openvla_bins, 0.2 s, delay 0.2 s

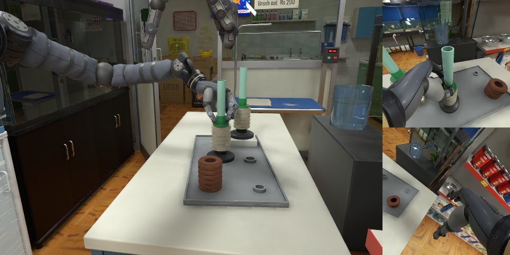R -6 -127 408, 2 96 28, 100 1 -9, 96, tips 15 -12 123, 21 106 124, 4 106 125, -13 107 122, -28 104 102. L 88 -27 816, 8 94 -34, -98 13 13, 22, tips 20 -27 124, 24 -64 125, 7 -63 123, -10 -40 61, -21 -40 55. Camera 337, -2 -96 -28

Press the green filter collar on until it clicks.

128 128 128 128 128 128 255 128 128 128 128 128 128 128 128 128 128 128 128 128 128 128 128 114 136 128 128 128 94 127 133 128 128 122 128 128 121 128 128 128 129 128 128 129
